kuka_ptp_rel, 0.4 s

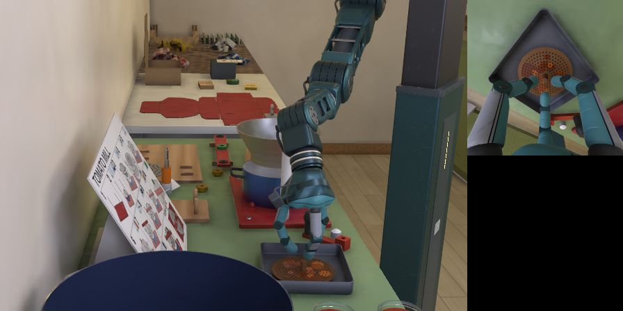R joints -100 55 36 27 -60 136, -72 602 816, 0 0 -100, 73 -68 0, 26, tips 0 -21 152, 18 10 152, -19 11 153. Torso joints 611. Base. Camera -557 1666 1356, 50 -82 -30, -85 -53 2

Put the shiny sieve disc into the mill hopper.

PTP_REL {A1 -0.01, A2 0.09, A3 -0.69, A4 0.16, A5 0.56, A6 -0.32}
GRIP(25.9)
SET_torso({t1 23.0})
